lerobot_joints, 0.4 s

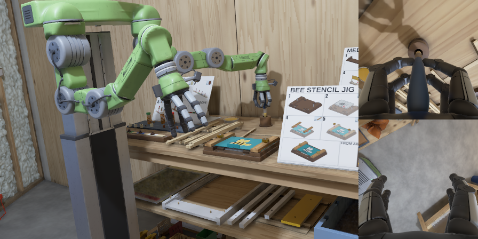R joints 0 -4 80 56 58 -145 86, 580 -196 247, 34 0 -94, 83 -47 30, 126, tips 18 -74 147, 18 74 147, -18 74 147, -18 -74 147. L joints 69 57 22 11 144 109 -141, 302 773 99, -1 -1 -100, 80 -61 -1, 12, tips 18 14 131, 18 -14 131, -18 -5 129, -18 5 129. Torso joints 757. Base. Camera 1164 -906 461, -64 74 -20, 77 63 -10
{"right_j1.pos": 0.1, "right_j2.pos": -4.3, "right_j3.pos": 79.6, "right_j4.pos": 56.3, "right_j5.pos": 58.1, "right_j6.pos": -145.3, "right_j7.pos": 85.9, "right_grip.pos": 100, "right_thumb_x.pos": 18.4, "right_thumb_y.pos": -73.9, "right_thumb_z.pos": 146.6, "right_index_x.pos": 18.4, "right_index_y.pos": 73.8, "right_index_z.pos": 146.7, "right_middle_x.pos": -18.4, "right_middle_y.pos": 73.7, "right_middle_z.pos": 146.7, "right_ring_x.pos": -18.4, "right_ring_y.pos": -73.8, "right_ring_z.pos": 146.7, "left_j1.pos": 68.9, "left_j2.pos": 56.8, "left_j3.pos": 21.6, "left_j4.pos": 10.8, "left_j5.pos": 144.4, "left_j6.pos": 109.3, "left_j7.pos": -141.3, "left_grip.pos": 9, "left_thumb_x.pos": 17.7, "left_thumb_y.pos": 13.7, "left_thumb_z.pos": 131.1, "left_index_x.pos": 18.4, "left_index_y.pos": -14.1, "left_index_z.pos": 131.3, "left_middle_x.pos": -18.4, "left_middle_y.pos": -5.4, "left_middle_z.pos": 128.9, "left_ring_x.pos": -18.4, "left_ring_y.pos": 4.7, "left_ring_z.pos": 128.7, "t1.pos": 757.1, "forward.pos": 0.0, "left.pos": 0.0, "turn_left.pos": 0.0}

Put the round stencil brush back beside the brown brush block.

{"right_j1.pos": 0.1, "right_j2.pos": -4.3, "right_j3.pos": 79.6, "right_j4.pos": 56.3, "right_j5.pos": 58.1, "right_j6.pos": -145.3, "right_j7.pos": 85.9, "right_grip.pos": 100, "right_thumb_x.pos": 18.4, "right_thumb_y.pos": -73.8, "right_thumb_z.pos": 146.7, "right_index_x.pos": 18.4, "right_index_y.pos": 73.6, "right_index_z.pos": 146.7, "right_middle_x.pos": -18.4, "right_middle_y.pos": 73.6, "right_middle_z.pos": 146.7, "right_ring_x.pos": -18.4, "right_ring_y.pos": -73.6, "right_ring_z.pos": 146.7, "left_j1.pos": 68.9, "left_j2.pos": 59.1, "left_j3.pos": 13.5, "left_j4.pos": 12.9, "left_j5.pos": 147.0, "left_j6.pos": 103.9, "left_j7.pos": -138.7, "left_grip.pos": 0, "left_thumb_x.pos": 18.1, "left_thumb_y.pos": -3.6, "left_thumb_z.pos": 118.7, "left_index_x.pos": 20.4, "left_index_y.pos": 13.9, "left_index_z.pos": 110.3, "left_middle_x.pos": -18.4, "left_middle_y.pos": 17.2, "left_middle_z.pos": 111.0, "left_ring_x.pos": -18.4, "left_ring_y.pos": -17.5, "left_ring_z.pos": 111.2, "t1.pos": 757.1, "forward.pos": -0.1, "left.pos": 0.0, "turn_left.pos": 0.0}
